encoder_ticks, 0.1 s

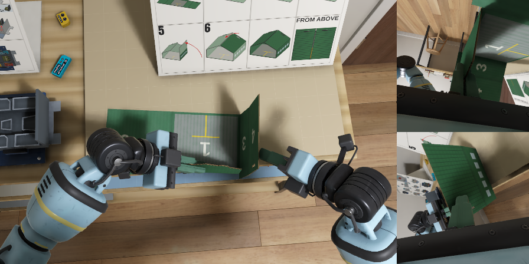R joints 42 45 16 120 -102 85 -118, 502 -347 140, 58 53 -62, -36 -52 -78, 0. L joints 96 -8 -62 57 -85 67 -56, 521 -215 76, -23 -76 -60, 96 -28 -1, 2. Torso joints 361. Base. Camera 380 -163 991, 23 -8 -97, -24 -97 2
2525,2560,2230,3416,885,3015,704,0,3136,1959,1340,2695,1078,2816,1411,2,361,0,0,2048

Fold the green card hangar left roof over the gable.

2585,2545,2148,3415,847,3006,729,0,3137,1958,1340,2692,1079,2818,1411,0,361,0,0,2048
